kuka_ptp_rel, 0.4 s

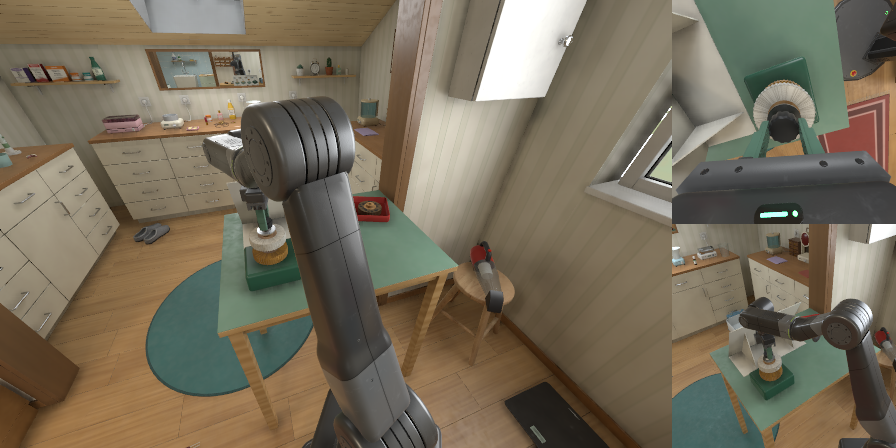R joints -57 33 64 0 83 -58, 412 420 205, 0 0 -100, -91 -42 0, 40. Torso joints 394. Base. Camera -86 31 613, 78 26 -57, 32 -95 0

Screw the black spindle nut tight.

PTP_REL {A1 -0.03, A2 0.06, A3 -0.07, A4 -0.03, A5 0.13, A6 47.27}
GRIP(0.3)
